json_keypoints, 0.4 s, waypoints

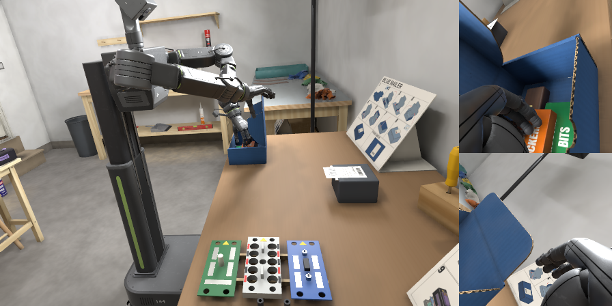R 542 -145 1108, 37 38 -85, 56 64 53, 81, tips 13 -11 103, 18 89 104, 3 90 105, -11 90 102, -23 88 86. L 441 5 913, -2 3 -100, -65 76 4, 40, tips 13 -13 104, 18 -66 105, 3 -66 105, -11 -67 102, -23 -68 92. Base. Camera 552 -1204 1360, -13 92 -38, 99 10 -10
{"right": {"points": [496.9, -190.6, 1209.6, 513.3, -177.3, 1081.2, 569.8, -113.4, 1134.4], "thumb": [12.8, -10.6, 103.1], "index": [17.6, 89.5, 104.1], "middle": [3.3, 89.7, 105.4], "ring": [-10.7, 90.3, 102.4], "little": [-23.4, 88.1, 85.6]}, "left": {"points": [443.5, 1.1, 1033.3, 421.7, 27.4, 914.4, 460.4, -18.3, 912.3], "thumb": [12.8, -13.3, 104.3], "index": [17.8, -65.9, 104.9], "middle": [3.4, -65.8, 104.9], "ring": [-10.6, -66.6, 102.2], "little": [-23.1, -67.7, 91.9]}, "base": [0.0, 0.0, 0.000]}

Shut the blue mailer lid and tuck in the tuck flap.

{"right": {"points": [494.7, -96.9, 1226.2, 524.7, -90.5, 1099.7, 585.9, -34.9, 1157.1], "thumb": [12.9, -10.8, 103.1], "index": [17.6, 89.6, 104.1], "middle": [3.4, 89.9, 105.4], "ring": [-10.7, 90.3, 102.5], "little": [-23.4, 88.5, 85.7]}, "left": {"points": [444.2, 1.1, 1025.5, 419.4, 30.2, 907.4, 460.3, -17.9, 903.9], "thumb": [13.0, -13.2, 104.3], "index": [16.9, -71.8, 105.3], "middle": [4.2, -66.7, 106.3], "ring": [-10.6, -66.4, 102.2], "little": [-23.0, -67.6, 91.9]}, "base": [0.0, 0.1, 0.000]}
